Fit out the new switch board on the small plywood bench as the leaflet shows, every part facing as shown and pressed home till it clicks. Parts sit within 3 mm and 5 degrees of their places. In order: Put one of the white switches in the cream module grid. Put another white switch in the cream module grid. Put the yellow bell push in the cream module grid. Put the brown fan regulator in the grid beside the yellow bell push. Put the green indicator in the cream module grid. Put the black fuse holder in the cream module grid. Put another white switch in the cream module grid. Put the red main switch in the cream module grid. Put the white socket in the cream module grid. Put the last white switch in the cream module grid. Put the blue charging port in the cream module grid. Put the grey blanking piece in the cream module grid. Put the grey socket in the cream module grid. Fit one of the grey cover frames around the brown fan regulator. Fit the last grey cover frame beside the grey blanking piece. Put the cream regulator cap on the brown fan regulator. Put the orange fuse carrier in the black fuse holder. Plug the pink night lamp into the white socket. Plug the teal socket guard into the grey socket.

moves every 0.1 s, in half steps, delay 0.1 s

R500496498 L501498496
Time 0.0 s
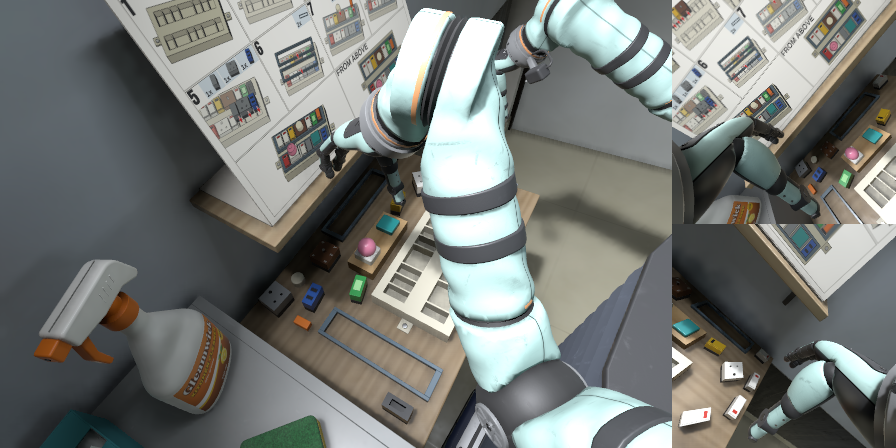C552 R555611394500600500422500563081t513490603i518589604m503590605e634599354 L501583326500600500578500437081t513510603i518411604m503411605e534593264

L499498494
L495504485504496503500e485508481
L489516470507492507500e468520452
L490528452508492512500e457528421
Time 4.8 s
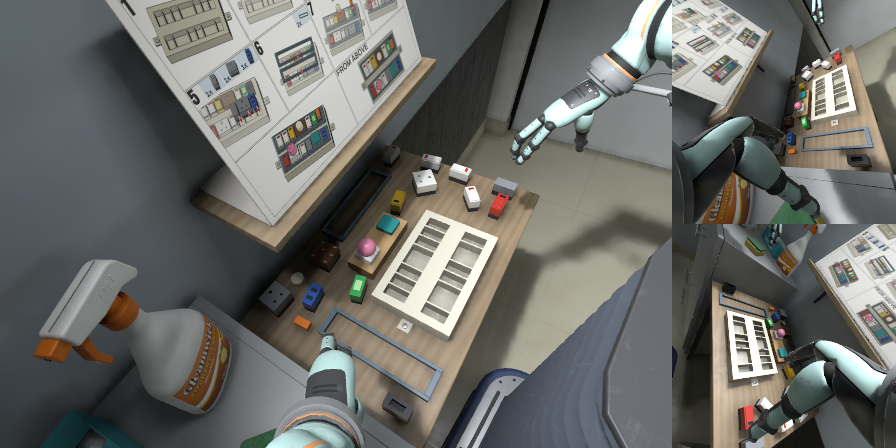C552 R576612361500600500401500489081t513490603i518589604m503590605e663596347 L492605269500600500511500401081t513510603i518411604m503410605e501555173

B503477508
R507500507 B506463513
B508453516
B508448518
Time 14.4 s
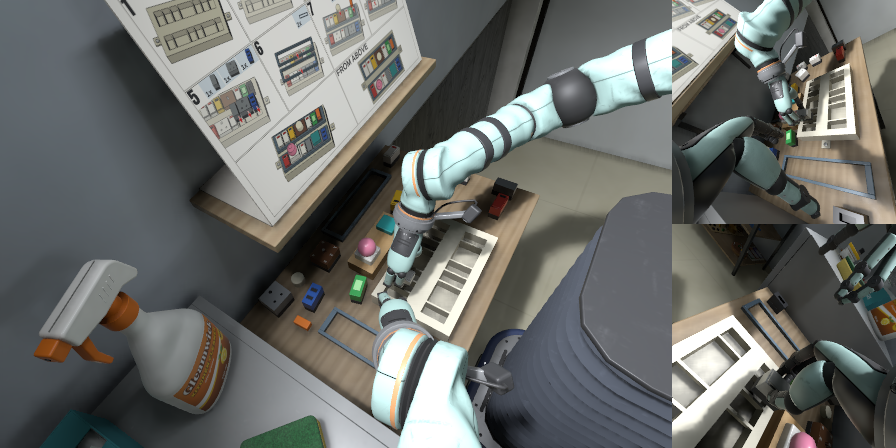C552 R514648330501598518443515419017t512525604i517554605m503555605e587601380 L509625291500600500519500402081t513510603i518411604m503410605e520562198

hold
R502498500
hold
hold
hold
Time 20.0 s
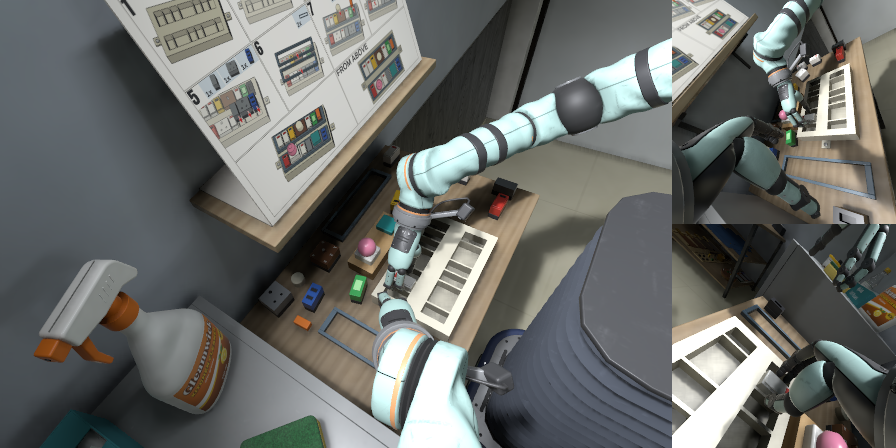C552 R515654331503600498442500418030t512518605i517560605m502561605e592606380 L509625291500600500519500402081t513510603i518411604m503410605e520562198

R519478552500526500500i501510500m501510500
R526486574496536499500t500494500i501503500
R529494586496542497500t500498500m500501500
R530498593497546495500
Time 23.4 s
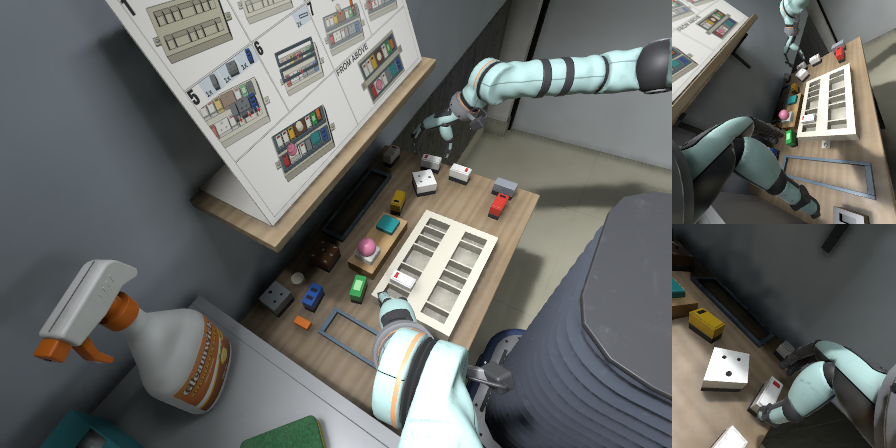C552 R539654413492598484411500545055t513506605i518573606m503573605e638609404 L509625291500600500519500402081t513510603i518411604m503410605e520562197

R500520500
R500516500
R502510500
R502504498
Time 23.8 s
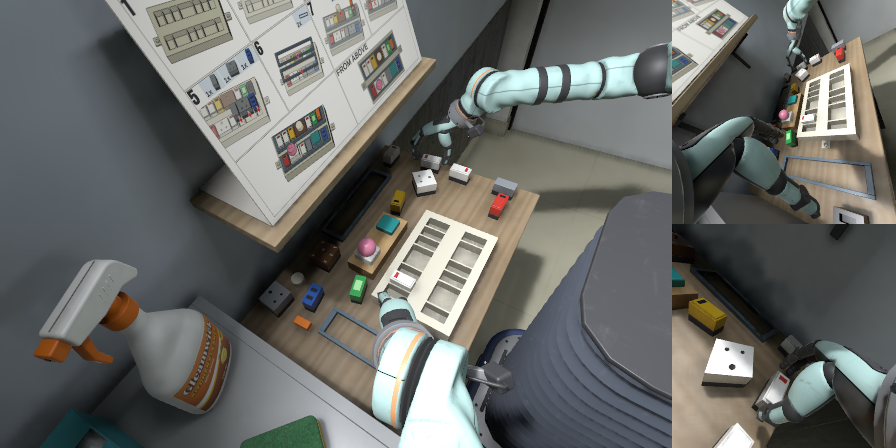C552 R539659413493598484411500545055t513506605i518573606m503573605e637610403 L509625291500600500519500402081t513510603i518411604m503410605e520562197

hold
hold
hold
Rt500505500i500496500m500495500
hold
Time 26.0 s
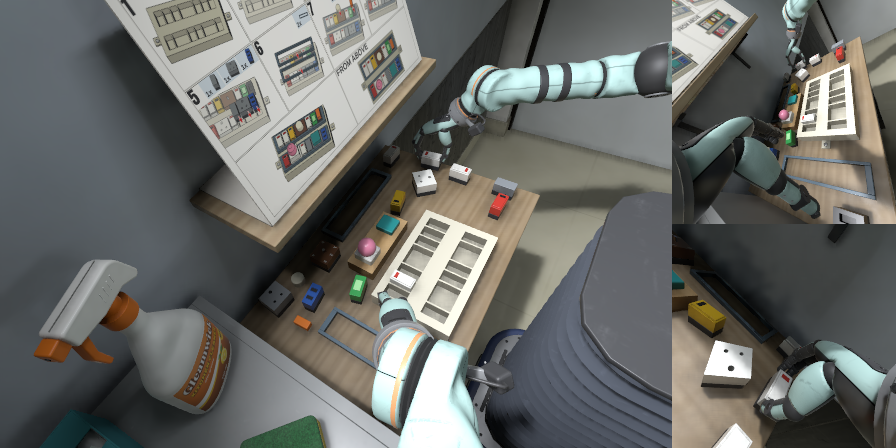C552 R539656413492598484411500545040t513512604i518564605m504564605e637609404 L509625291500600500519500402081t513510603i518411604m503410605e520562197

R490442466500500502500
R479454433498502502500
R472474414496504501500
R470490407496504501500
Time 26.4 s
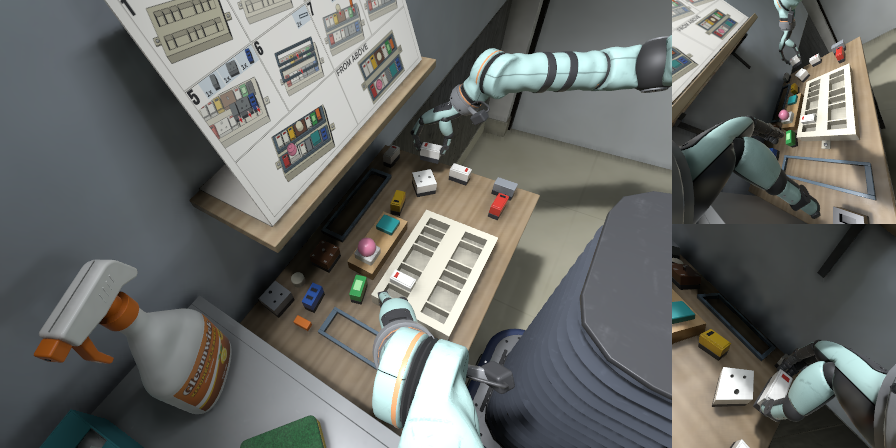C552 R537645405491598484411500545040t513512604i518564605m504564605e635608404 L509625291500600500519500402081t513510603i518411604m503410605e520562197

R468498405495502503500
R470498405493502503500
R470496405494504501500
R470496403496504501500
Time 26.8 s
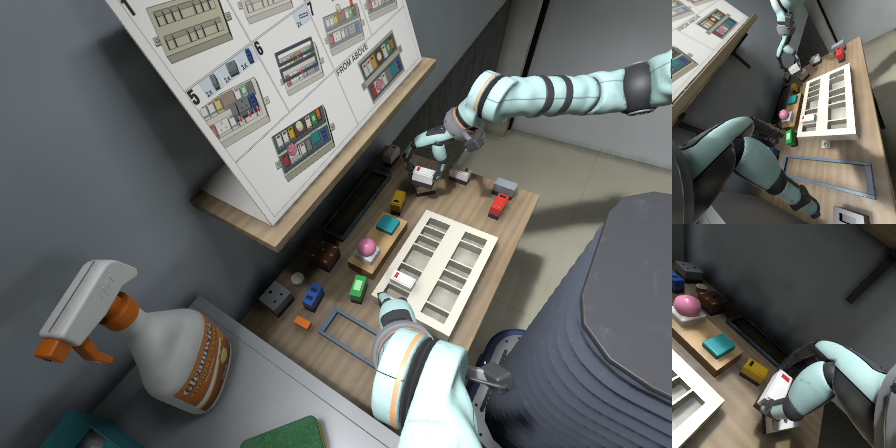C552 R530644384490597480412500548040t513512604i518564605m504564605e627614396 L509625291500600500519500402081t513510603i518411604m503410605e520562198

R470498405494502501500
R470498405494502499500
R470498405494504499500
R470496405492504501500e449502453
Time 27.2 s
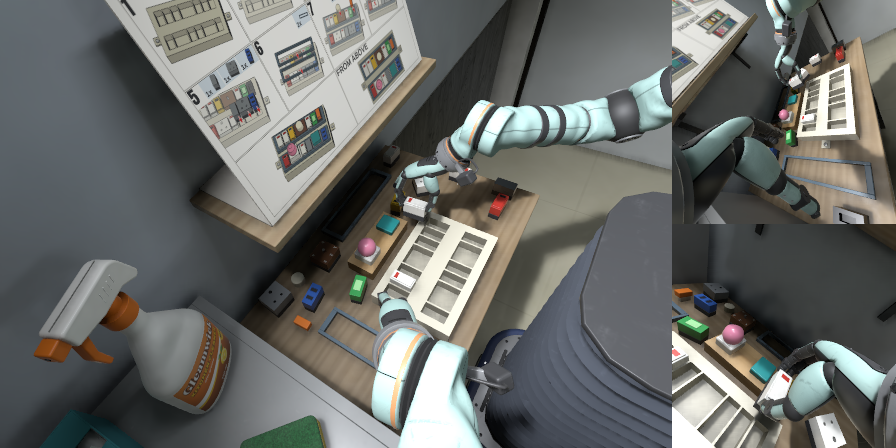C552 R522644363489597477413503550040t513512604i518564605m504564605e617619384 L509625291500600500519500402081t513510603i518411604m503410605e520562198

R470496405492502501500e443484478
R472496408494502499500e437470491
R474498416494504499500e440470485
R476498427494504499500e453482469
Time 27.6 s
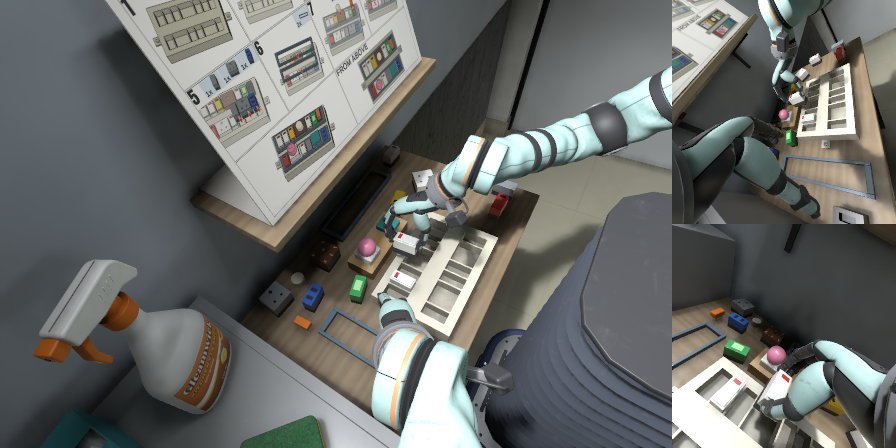C552 R515644342490595472415506552040t513512604i518564605m504564605e605617377 L509625291500600500519500402081t513510603i518411604m503410605e520562198

R482496440494502499500
R488494455
R493496472498500502500
R497498485498500502500
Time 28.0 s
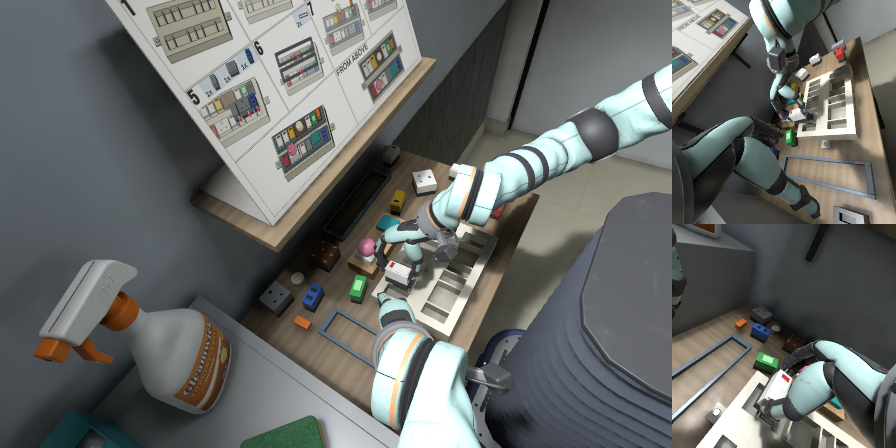C552 R511644328490595469416509554040t513512604i518564605m504564605e597614370 L509626290500600500519500402081t513510603i518411604m503410605e520562198

R501502494
R502504498
R502502500
R502500500
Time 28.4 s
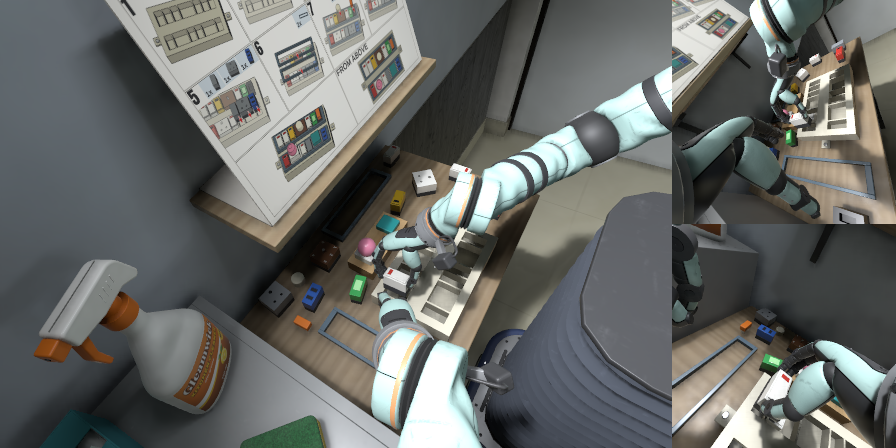C552 R510645326490594468416509554040t513512604i518564605m504564605e596614368 L509625291500600500519500402081t513510603i518411604m503410605e520562198

hold
hold
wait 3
R504496503
hold
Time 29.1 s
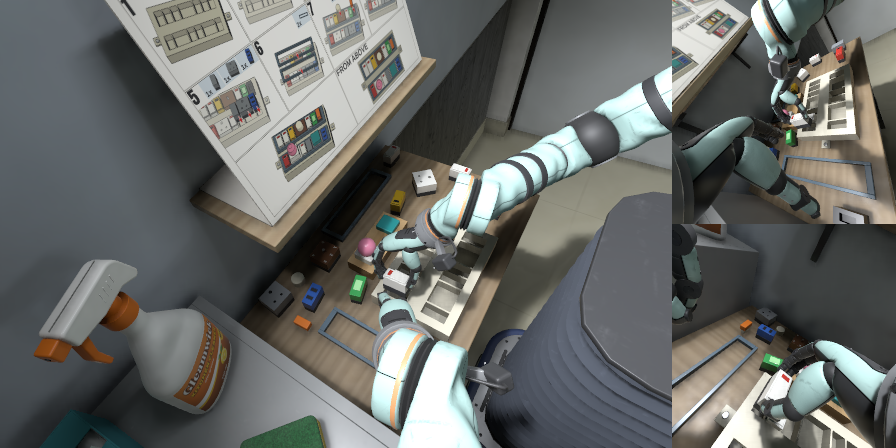C552 R510645326489594468416509553040t513512604i518564605m504564605e596614368 L509625291500600500519500402081t513510603i518411604m503410605e520562198

hold
hold
R504500501
R504504501
R502506500500502498500t503522496i499487498m499492499
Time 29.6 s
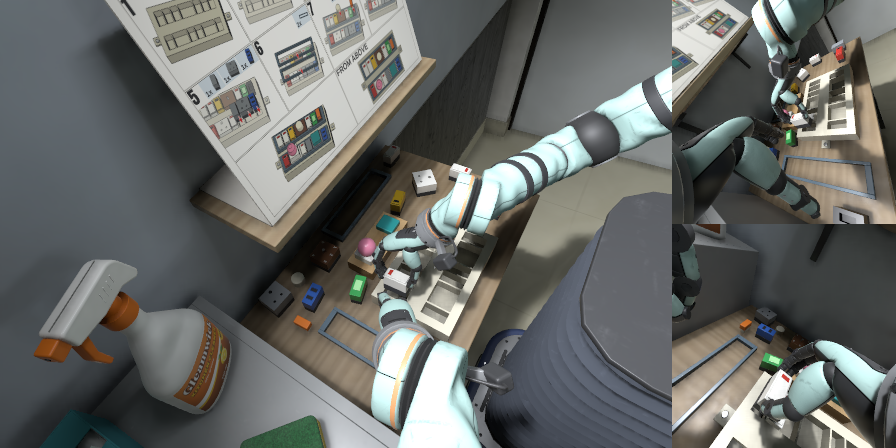C552 R510646326489594468416509553040t513512604i518564605m504564605e597615368 L509625291500600500519500402081t513510603i518411604m503410605e520562198

R502508502
R502508502
R502508500
R504506501
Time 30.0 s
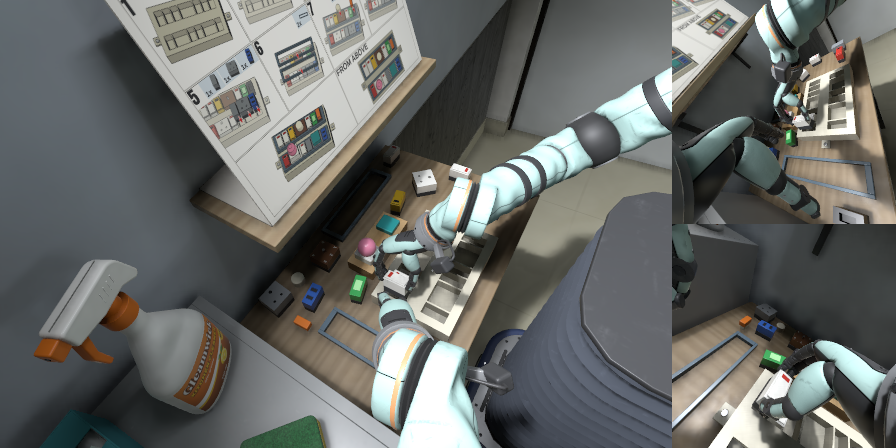C552 R510648326490594468417509554040t515512605i517564606m503564606e597615368 L509625291500600500519500402081t513510603i518411604m503410605e520562198

R504506501t500522496i500486497
R502508500
R502508500
R502506502
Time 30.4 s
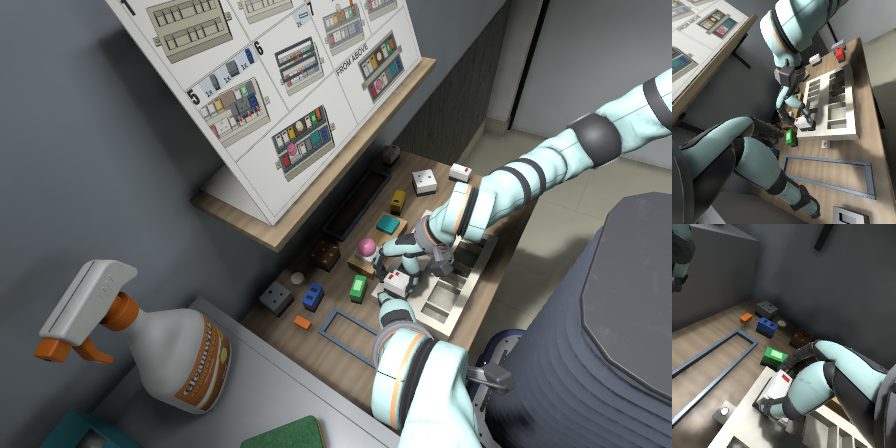C552 R510651326490594468416509554040t514512605i518564605m502564606e597615368 L509625291500600500519500402081t513510603i518411604m503410605e520562198

R501502508
R501498508504500501500
R502500500516502499500t500522495i500487497
R501502492525502498500
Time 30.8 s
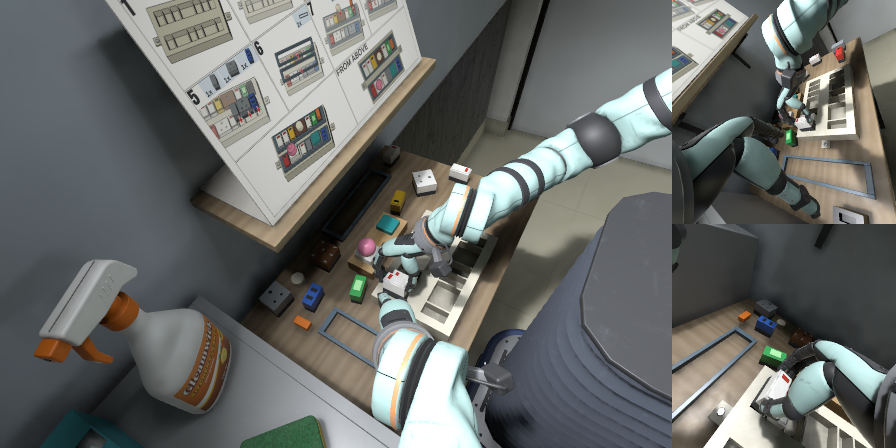C552 R510652327490595471417508555040t514512605i518564605m503564606e597615368 L509625291500600500519500402081t513510603i518411604m503410605e520562198

R502504490522500500500e480490484
R502504490514500500500e481488495
R503502494508500499500e487492496
hold
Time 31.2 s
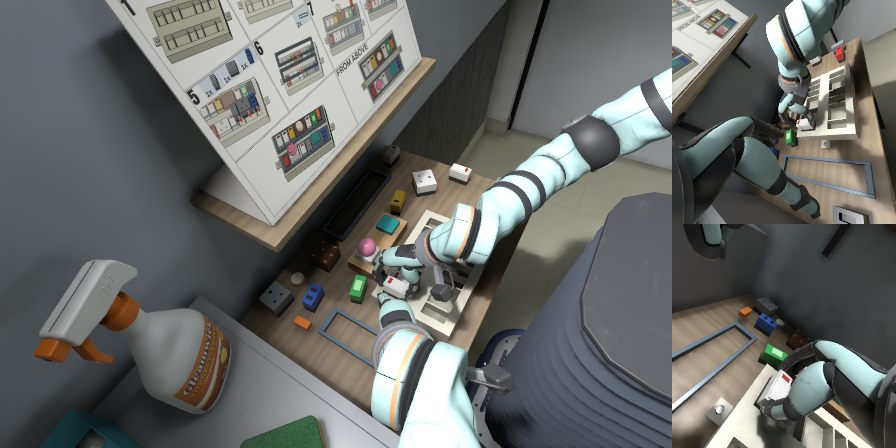C552 R510653325491598485417501555040t513512604i518564605m503564606e594613365 L509626290500600500519500402081t513510603i518411604m503410605e520562198

hold
hold
R504502501t502534490i499479495m501487496
R504506501t504542483i499473491m501484494
R504510501t504543483i499472491
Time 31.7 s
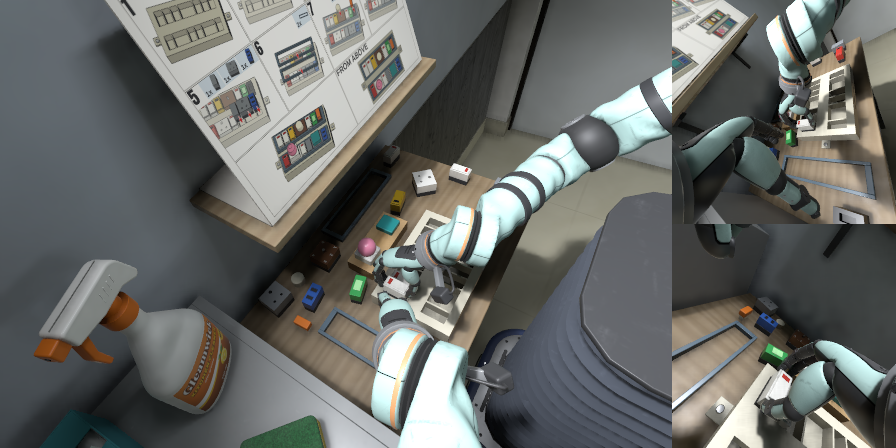C552 R510653325491599486417500555039t513512604i518564605m503564606e593613365 L509625291500600500519500402081t513510603i518411604m503410605e520562198

R502512500t504544482i498471490m501482494
R502512500
R504510501
R504514503
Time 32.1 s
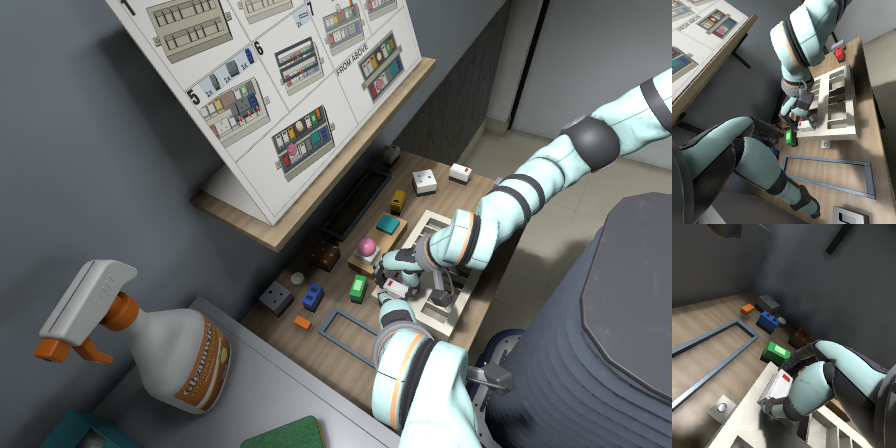C552 R510655325491598485417500555038t512513604i515564605m504564605e593613364 L509625290500600500519500402081t513510603i518411604m503410605e520562198

R503518505
R505520505
R504520503
R506518503500502498500
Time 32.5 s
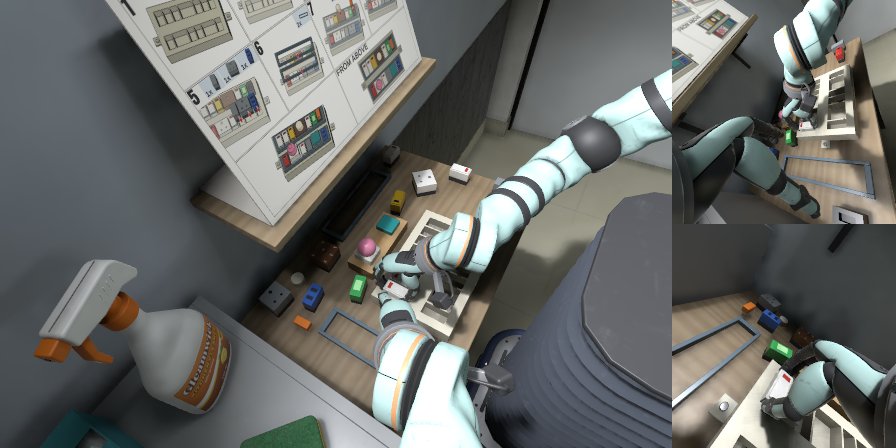C552 R509657325490598486416500555038t512513605i515564605m503564605e593613364 L509625290500600500519500402081t513510603i518411604m503410605e520562198

hold
R505514505
R505508505
R505504505
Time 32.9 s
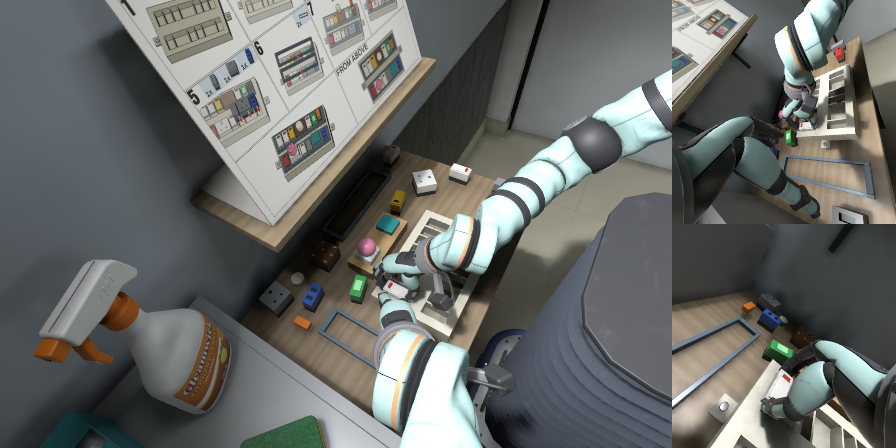C552 R509657325490599486417500555038t513513605i515564605m504564605e593613364 L509626290500600500519500402081t513510603i518411604m503410605e520562198

R505500505
R505498505
hold
hold
R506498503t503531491i502480495m500488497
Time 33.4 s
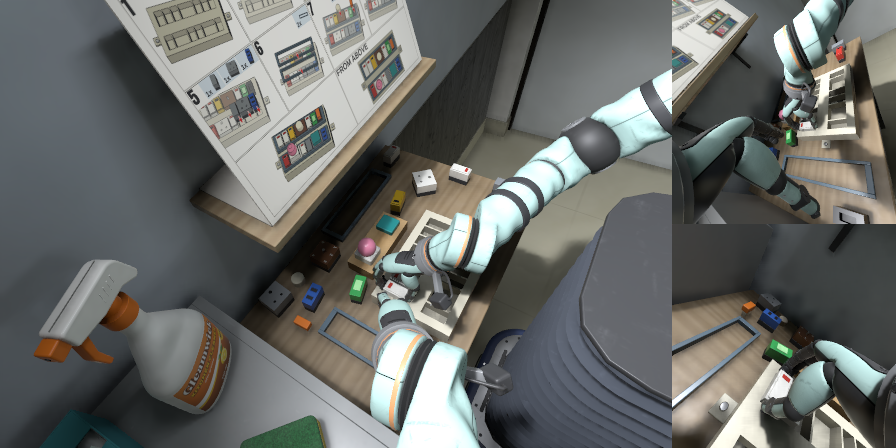C552 R509657325491599486417500555038t512513605i515564605m504564605e593614364 L508626290500600500519500402081t513510603i518411604m503410605e520562198

R506496503t500508499i501495499m500497499
Rt500499500i499500500m500501500
R504494503t499499500i499501500m500501500
Rt499498500i499501500m500501500
R502492500t499498500i499502500m500502500
